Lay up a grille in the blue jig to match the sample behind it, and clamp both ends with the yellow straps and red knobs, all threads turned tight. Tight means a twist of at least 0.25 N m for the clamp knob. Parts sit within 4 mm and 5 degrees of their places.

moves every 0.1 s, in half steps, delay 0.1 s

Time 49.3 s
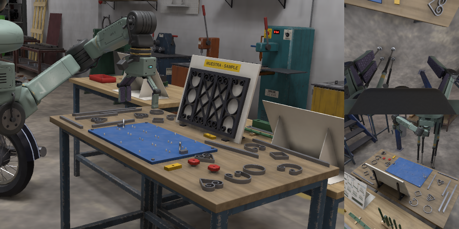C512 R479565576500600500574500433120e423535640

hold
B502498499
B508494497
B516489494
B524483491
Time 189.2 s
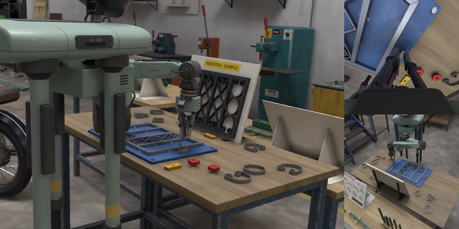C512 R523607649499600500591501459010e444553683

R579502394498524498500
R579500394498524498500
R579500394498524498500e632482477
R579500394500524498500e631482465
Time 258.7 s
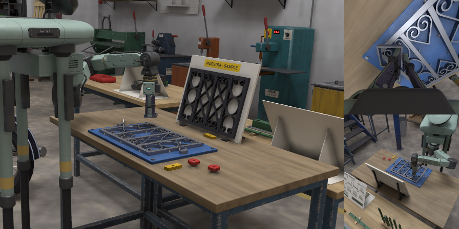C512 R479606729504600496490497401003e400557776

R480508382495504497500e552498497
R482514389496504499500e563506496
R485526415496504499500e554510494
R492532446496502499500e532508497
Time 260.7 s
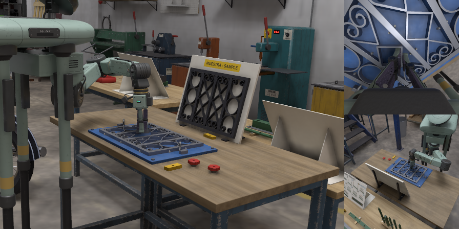C512 R473616700507599492486493401003e413560775

R498510502500500502500
R498510500503500503500
R500510500505500503500
R502510500507500505500
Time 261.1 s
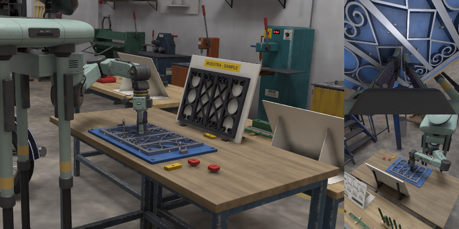C512 R473618700505600494486494401003e415560775

R502510498510500506500
R502508498508498507500
R502508498505498505500
R500504500502500502500
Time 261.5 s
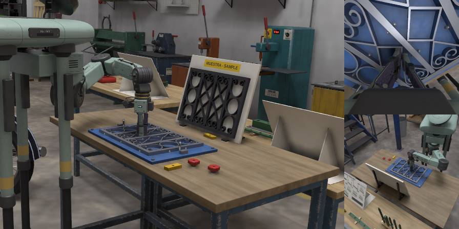C512 R474620700501600499487499401003e420557773

hold
R500500500
hold
R500500500500500500510
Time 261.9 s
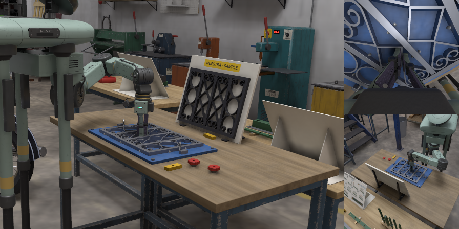C512 R474620700500600500486500401003e420557773

R500500500500500500504
hold
hold
hold
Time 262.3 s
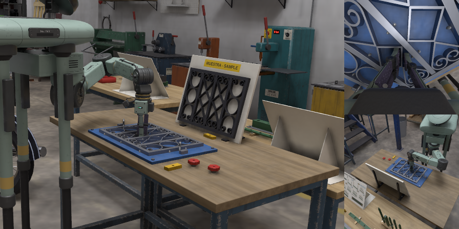C512 R474620700500600500486500401010e420557773

hold
R500482500
R502464498
R505450487500494500500
R513446468500488500500e528458479
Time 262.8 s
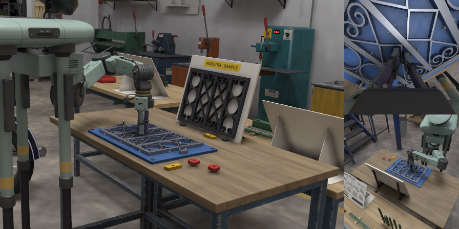C512 R474613698501600500488500401010e421554772

R527458437500482500500
R539474407500476500500e607478447
R545488390500470500500e629502436
R546496385500468500500e629512426
